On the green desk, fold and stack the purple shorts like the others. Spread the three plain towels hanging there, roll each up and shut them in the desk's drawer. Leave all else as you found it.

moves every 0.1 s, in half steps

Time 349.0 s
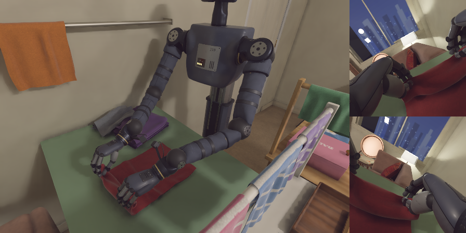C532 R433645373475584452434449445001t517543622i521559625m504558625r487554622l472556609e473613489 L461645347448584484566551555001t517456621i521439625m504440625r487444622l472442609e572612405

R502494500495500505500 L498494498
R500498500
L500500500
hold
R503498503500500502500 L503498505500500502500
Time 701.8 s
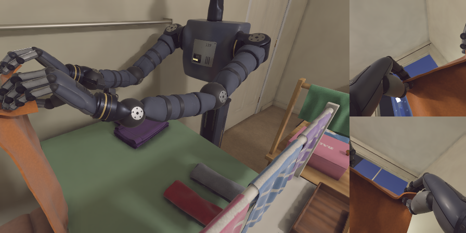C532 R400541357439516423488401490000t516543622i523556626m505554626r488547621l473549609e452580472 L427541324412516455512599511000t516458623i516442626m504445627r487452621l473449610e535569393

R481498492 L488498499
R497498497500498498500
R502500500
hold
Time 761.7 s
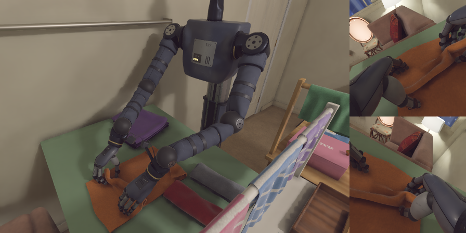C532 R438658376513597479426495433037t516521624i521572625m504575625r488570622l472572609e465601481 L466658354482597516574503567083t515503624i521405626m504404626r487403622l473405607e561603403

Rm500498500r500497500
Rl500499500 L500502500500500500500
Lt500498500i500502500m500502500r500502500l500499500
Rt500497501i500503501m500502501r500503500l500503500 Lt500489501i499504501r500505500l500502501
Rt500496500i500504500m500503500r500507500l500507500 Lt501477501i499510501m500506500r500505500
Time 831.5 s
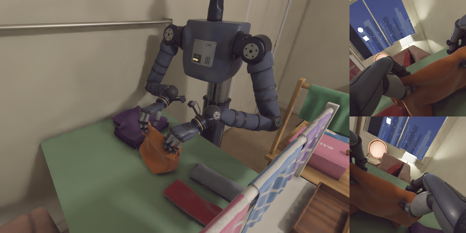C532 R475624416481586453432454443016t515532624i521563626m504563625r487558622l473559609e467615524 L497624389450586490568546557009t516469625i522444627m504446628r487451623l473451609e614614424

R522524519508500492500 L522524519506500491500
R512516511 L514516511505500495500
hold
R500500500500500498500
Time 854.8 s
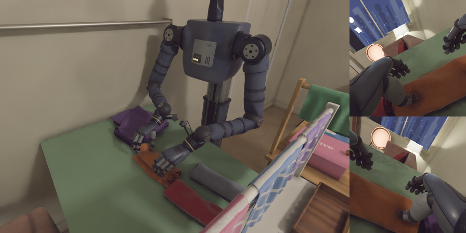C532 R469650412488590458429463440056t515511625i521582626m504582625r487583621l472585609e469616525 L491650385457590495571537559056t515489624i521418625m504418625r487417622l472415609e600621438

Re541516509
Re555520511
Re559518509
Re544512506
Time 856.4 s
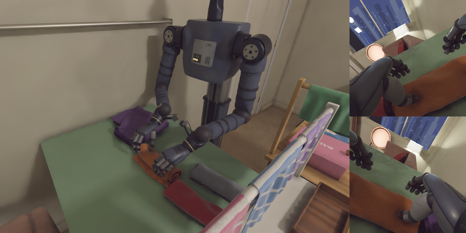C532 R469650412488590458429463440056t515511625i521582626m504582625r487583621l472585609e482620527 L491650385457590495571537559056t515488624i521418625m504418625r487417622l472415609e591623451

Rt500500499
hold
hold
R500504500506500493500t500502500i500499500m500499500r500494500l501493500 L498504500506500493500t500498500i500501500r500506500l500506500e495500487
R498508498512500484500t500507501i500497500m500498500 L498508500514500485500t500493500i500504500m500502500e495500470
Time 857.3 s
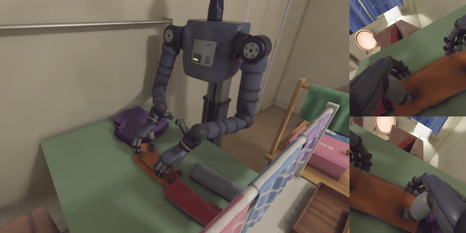C532 R470652412504596472424485437044t515519624i521577625m504578625r487575621l473577609e479619523 L492652386473596509576515563041t515481624i521425625m504423625r487425622l472424609e590622440

R509500512509500490500t500505500i500496500r500497500l500497500 L511502513509500490500t500495500i500503500m500502500r500504500l500503500e520494468
R519500523t501511498i500493499m500496499r500497500l500497500 L519500523t500499500m500503500r500500499l500499500e536496486
R531500536t501517497i499490498m500495499r500497500 L531500536t500495500i500503500m500502500r500502500l500502500e545498510
R537500545t501515497i499491498m500494499r500496500l500497500 L537498545t501489498i500506499m500504499r500503500l500504500
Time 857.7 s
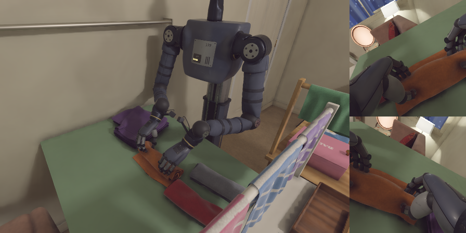C532 R475652418507596474424489436025t516531622i521569624m504574624r487571621l473574609e480620526 L497652392476596512576511564035t515477624i521427625m504426625r487428622l472426609e597621437

R538500548t500506499i500495500r500496500l500496500 L538500548t501488498i500506499m500504499r500505500
R539500546t500500501m500497500r500495500l500495500 L537500545t500494499r500504500l500504500
R536502541t499497501r500496500l500496500 L536500539t499500500i500501500m500502500r500504500l500503500
R535502537t499497501i500499500m500498501r500496500l500496500 L535502535t499503501r500504500l500503500
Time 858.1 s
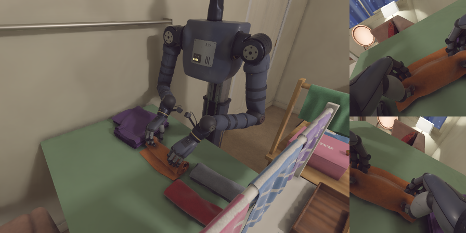C532 R483652428507596474424489436022t516531623i521567625m504570624r487567622l472568609e485620535 L505652401476596511576512564024t515469623i521432624m504430624r487433622l472431609e606621445

R533500534t499497501r500497500 L533502534t500503501i500500501l500503500
R534500532e512498529 L533500534t500503501
R534502532t500499500r500498500l500498500 L531500534m500501501r500502500
R532502532t500499500r500498500 L532500532l501501500
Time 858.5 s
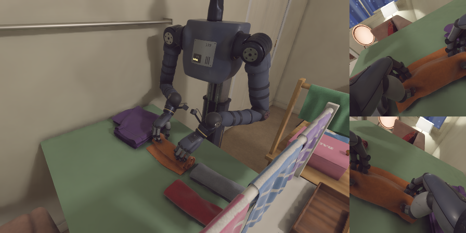C532 R490652436507596474424489436025t515528624i521567625m504569625r487565622l472565609e489620542 L513652409476596511576512564026t515473624i521432625m504430625r487435622l472433609e614618452

R532500532 L532500532r500502500
R532500532 L532502530m500501500r500502500l500502500
R532500530 L532502530
R531502528t500499500 L531500528
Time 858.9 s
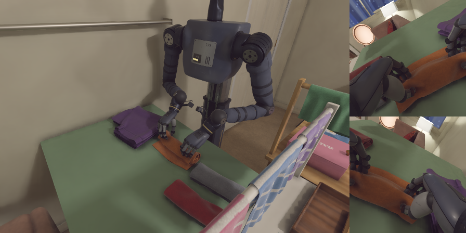C532 R498652442507596474424489436026t515527624i521567625m504569625r487564622l472565609e493619549 L520652416476596511576512564026t515473624i521432625m504431625r487436622l472435610e622615458

R519500517 L519500517
hold
Ri500500501
hold
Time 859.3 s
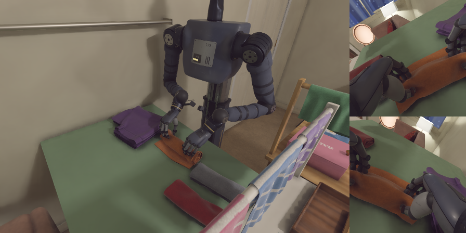C532 R499652444507596474424489436027t515526624i521567625m504569625r487564622l472565609e495618551 L521652417476596511576511564026t515473624i521432625m504431625r488436622l472435610e625613460

hold
hold
R500494498 L500494498
R499490496t500499500i500501500r500501500l500502500e494502492 L499490496t500501500i500499500r500499500l500498500
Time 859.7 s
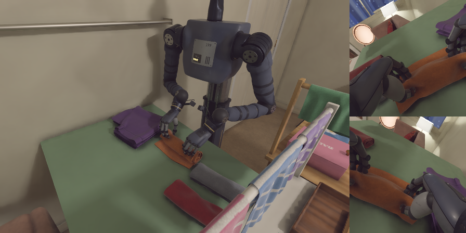C532 R499651444507596474424489436027t515526624i521567626m504569625r487564622l472565609e495618550 L522651417476596511576511564026t515473624i521432625m504431625r487436622l472435610e624613460

R499488496t500494500i500507500m500506500r500509500l500510500 L499488496t500507500i500494500m500494500r500491500l500490500
R499488496t500496500i500505499m500503500l500509500 L498488498t500505500i500496500m500497500l500491500
R498490498500500498500t500489500i500511500m500510500r500511500l501513500 L498490498500500498500t500512500i500489500m500489500r500489500l500486500
R498492498t500497500i500503500m500503500r500505500l500505500 L498492498t500504500i500497500m500497500r500495499l500495500
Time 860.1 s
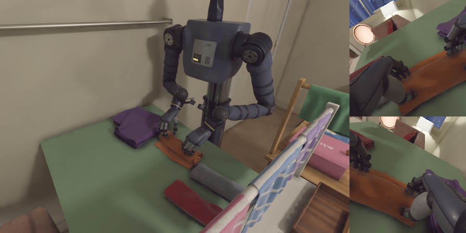C532 R499649443508596475424489436043t515518624i521576625m504576625r487575622l473578610e494619549 L521649416477597512576511564043t515482624i521424625m504424625r487425622l472422610e624614459

R498494498t500491500i500509500m500509500r500510500l500508500 L498494498502500500500t500509500i500491500m500491500r500490499l501490499
R498496498502500498500t500497500i500503500m500502500r500505500l500504500 L498496498t500503500i500498500m500498500r500496500l501497499
R498498498t500491500i500509500m500508500r500509499l500509500 L498498498502500498500t500509500i500492500m500492500r500491500l500491500
R498500498502500498500t500497500i500502500m500502500r500503499l500503499 L498500498503500497500t500503500i500498500m500498500r500497500l500498500
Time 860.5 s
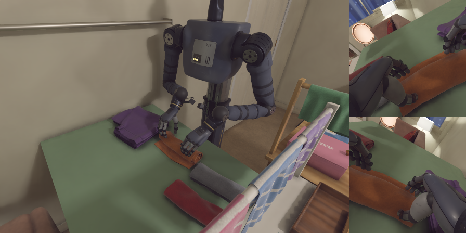C532 R499648442509597476424491436057t515511624i521583626m504583625r487583622l472587610e494619548 L521648415477596513576509564057t515489624i521417625m504417625r487417622l472413610e623614458

R498502498503500497500t500492500i500508500m500508500r500508500l501505499 L497502497503500495500t500508500i500492500m500492500r500492500l500495500
R497502497503500495500t500497500i500502500m500503500r500503500l500502499 L498502500503500495500t500503500i500497500m500497500r500497500l500499500
R496504499503500497500t500492500i500508500m500509500r500508500l500508498 L498502500503500497500t500508500i500492500m500491500r500492500l500493498
R498504500503500497500t500497500i500503500m500503500r500503500l500503499 L498504498503500497500t500503500i500497500m500497500r500497500
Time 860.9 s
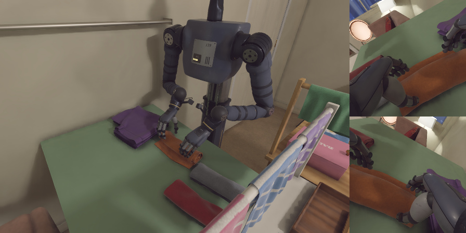C532 R498649442512597478423495436070t515504624i521590626m504590625r487590622l473592608e493619547 L521649415481597516577505564071t515496624i521410626m504410626r487410622l473409609e621615456

R498504500503500497500t500492500i500508500m500508500r500508500l500507498 L498506498503500497500t500508500i500492500m500492500r500492500l500492497
R498504498503500497500t500496500i500503500m500503500r500503500l500503499 L498506500503500497500t500504500i500496500m500497500r500496500l500496498
R498506498505500497500t500492500i500508500m500508500r500508500l500506497 L498504500503500497500t500508500i500492500m500492500r500492500l499493497
R498506500505500495500t500496500i500504500m500504500r500503500l500503499 L498504500503500497500t500504500i500496500m500496500r500496500l500496498
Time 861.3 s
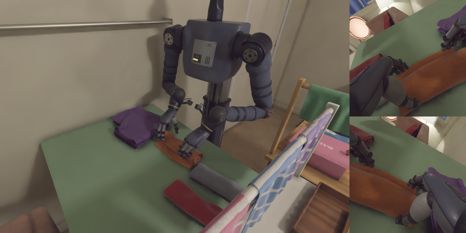C532 R498650442515597481423499436085t515497624i521598626m504597625r487598622l473597606e493620545 L520650415483597518577502564086t515504624i521402626m504403626r487402622l472402606e619616455

R498506500503500495500t500493500i500507500m500508500r500507500l500506497 L498506498503500497500t500507500i500495500m500493500r500493500l500494497
R498506498503500497500t500496500i500503500m500504500r500504500l499505498 L498508498503500497500i500496500
R498508498t500496500i500504500m500504500r500505500l499504498 L498508498503500497500t500504500m500496500r500496500
R498510498502500498500 L496510499503500497500i500498500
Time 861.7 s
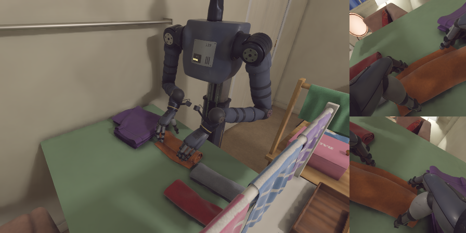C532 R498652441517597483423502436096t515491624i521602625m504603626r487603622l472602604e493620544 L520652414486597520577498564096t515509624i521398626m504397626r487396622l472398603e618617454

R498512500503500497500 L496512499503500497500
R496514499501500496500t500499500m500501500 L498514498t500501500m500499500r500499500l500499500
R496516499501500496500t500499500 L498516498502500498500
R498516498 L498516498503500497500
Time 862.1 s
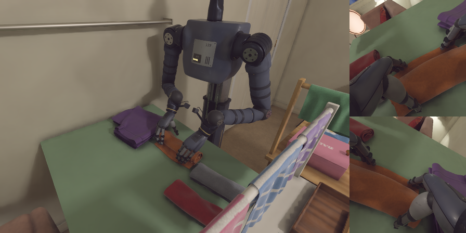C532 R497655441520597484423505436096t515490624i521602626m504604626r487604622l472603603e492620544 L519655414488597522577495564096t515511623i521397625m504397626r487395622l473398604e617618453

hold
R500502500502500500500 L500502500
hold
R500500500500500500500
Rt500501500r500498500l500499501 Lt500499500r500501500
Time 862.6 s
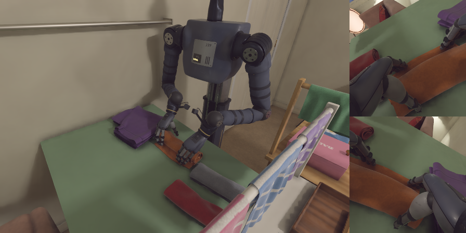C532 R497656441520597485423505436096t515490624i521602626m504604626r487604622l472603603e492620544 L520656414489597522577494564096t515511623i521397625m504396626r487395622l473399604e616618453

R498502500503500497500r501500500l501500500 L498500500502500498500
R498502498503500495500t500503501i500499500m500497500r500498500l500498501 L497500497503500495500t500497501i500503501m500503500r500503500l499501500
R497500497503500495500t500506502m500499500r500495500l500497502 L497500497503500495500t500492502i500505501m501501500r500506500l500503502
R497500497503500497500t500505501m500497500r500497500l500499501 L497502497503500497500t500486503i500508502m500502500r500506500
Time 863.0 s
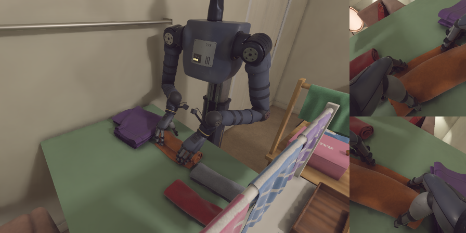C532 R497656441522597487424509436092t515493625i521598627m504602625r488602622l472601604e492620542 L519656414491597524577491564093t515507625i521399626m504398626r487399622l473401605e614618451

R497500497503500497500t500503500i500501499m500496500r500497500l500498501 L497502497503500497500t500482503i500510502m500503500
R495500497505500497500t500502499i500502499m500495500r500496500l500497502 L497500497505500497500t501485501i500508501m500504500r500503500l500501501
R495502495505500497500t500502499i500503498m500495500l500498501 L495500497505500495500
R495502495503500497500t500503500i500500498m500495500r500495500l500497501 L495502495t500495500i500503500r500503500l500502501
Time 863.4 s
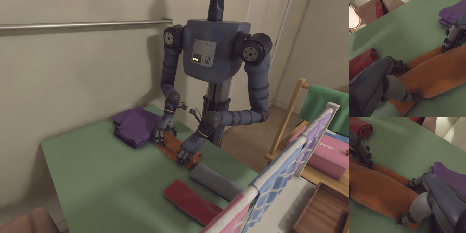C532 R496656440524596489424512436084t515498624i521595627m504598625r488597622l472597606e491620540 L518656413493596526576488563068t516488627i521410627m504401625r488403622l473403606e612619449

R495500495503500495500t500501500i500499498m500499500r500498500 L495502495503500497500t500497499i500503499m500503500r500503500l500502501
R495500495503500495500t500508501i500503499m500498500r500498500l500499500 L495500495503500495500t500496499m500503500r500503500
R495500495503500497500t500515501i500500501m500495500r500498500e488500491 L493500494503500495500i500502499r500503500l500502501
R493500494503500497500t500520500i500496502m500494500r500498500l500501500 L493502494503500497500t500495498i500504499m500505500r500505500l500504502
